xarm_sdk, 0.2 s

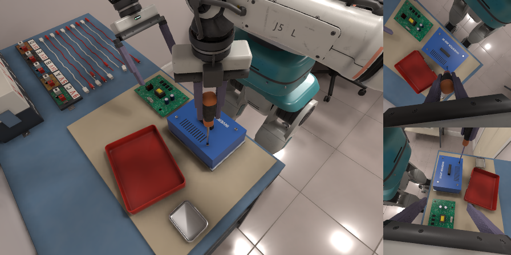R 352 -169 172, 0 50 -87, 100 0 -1, 128. L 393 85 227, 0 -1 -100, -78 63 -1, 29. Base. Camera 615 302 614, -35 -45 -82, -74 67 -5
right.set_servo_cartesian([352.1, -169.3, 171.9, -179.7, -29.7, 89.8])
right.set_gripper_position(850)
left.set_servo_cartesian([393.3, 84.9, 226.8, -179.4, -0.2, -129.0])
left.set_gripper_position(191)
base.move(0.0, 0.0, 0.0)

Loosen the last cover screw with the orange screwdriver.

right.set_servo_cartesian([352.5, -169.3, 171.8, -179.7, -29.7, 89.8])
left.set_servo_cartesian([394.2, 85.3, 224.8, -179.5, -0.3, -102.0])
left.set_gripper_position(1)
base.move(-0.2, 0.0, 0.0)
